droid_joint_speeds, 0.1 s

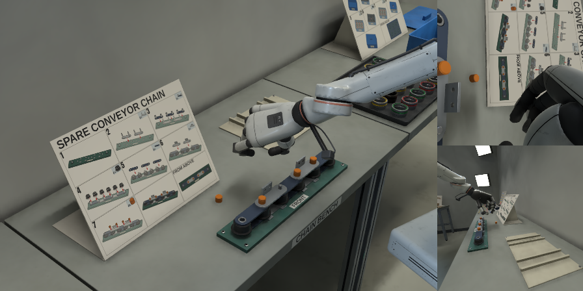R joints -58 0 117 -62 36 13, 457 418 120, 50 -27 -82, 47 88 -1, 18, tips 24 39 155, 24 94 157, 9 62 105, -14 57 94, -30 56 84. Torso joints 414. Base. Camera -556 1233 968, 70 -47 -54, -54 -84 3

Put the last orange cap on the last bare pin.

[0.15, 0.36, -0.38, 1.37, -0.50, -1.36, 0.87, 0.000, 0.000, 0.000, 0.000, 0.000, 0.000, 0.000, 0.000, 0.000, 0.000, 0.000, 0.000, 0.000, 0.000, 0.000, 0.000, 0.000, 0.000, 0.00]
